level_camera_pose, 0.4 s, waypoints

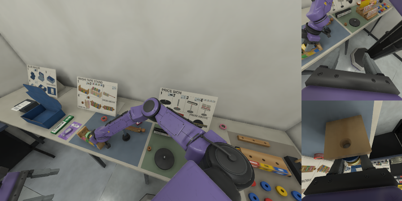R -397 678 366, -63 72 29, -42 0 -91, 47. L -366 486 76, 71 64 29, 38 -1 -93, 72. Base. Head -38 42. Camera 1541, 0 67 74, 100 0 0
R401669341437572529458500409047 L408622269571564529538499407072 B500500500 E500500

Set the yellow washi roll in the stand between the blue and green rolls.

R401669342437572529458500409067
